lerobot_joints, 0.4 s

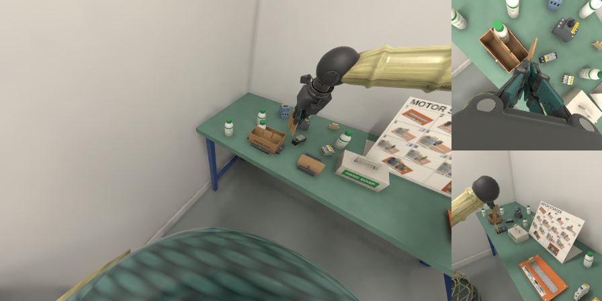R joints 128 41 66 119 95 67 62, 691 -80 214, 39 10 -92, 24 -97 0, 2. Torso joints 469. Base. Camera 126 26 558, 65 22 -73, 33 -95 0
{"j1.pos": 127.8, "j2.pos": 40.8, "j3.pos": 66.1, "j4.pos": 119.1, "j5.pos": 94.7, "j6.pos": 67.0, "j7.pos": 62.1, "grip.pos": 2, "t1.pos": 469.3, "forward.pos": 0.0, "left.pos": 0.0, "turn_left.pos": 0.0}

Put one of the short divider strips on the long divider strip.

{"j1.pos": 128.5, "j2.pos": 30.7, "j3.pos": 65.0, "j4.pos": 114.6, "j5.pos": 94.5, "j6.pos": 70.1, "j7.pos": 83.1, "grip.pos": 0, "t1.pos": 469.3, "forward.pos": 0.0, "left.pos": 0.0, "turn_left.pos": 0.0}
